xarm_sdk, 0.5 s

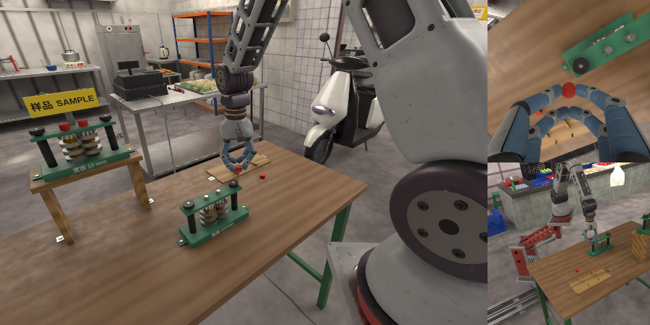R 556 -418 155, 0 -2 -100, 97 24 -1, 16, tips 19 -16 146, 18 16 146, -18 6 142, -18 -6 142. Base. Camera 501 223 516, 5 -87 -49, -100 -5 -2
arm.set_servo_cartesian([555.9, -418.3, 155.5, -179.5, 0.9, 103.6])
arm.set_gripper_position(108)
arm.move_thumb(18.9, -15.9, 146.3)
arm.move_index(18.4, 16.2, 146.0)
arm.move_middle(-18.4, 6.4, 142.0)
arm.move_ring(-18.4, -6.0, 142.1)
base.move(0.0, 0.0, 0.0)

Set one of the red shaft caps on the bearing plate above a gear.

arm.set_servo_cartesian([617.9, -361.7, 145.0, -179.6, 0.8, 111.9])
arm.set_gripper_position(7)
arm.move_thumb(18.8, -4.6, 141.7)
arm.move_index(18.4, 0.0, 139.8)
arm.move_middle(-18.4, 0.9, 139.3)
arm.move_ring(-18.4, -0.5, 139.5)
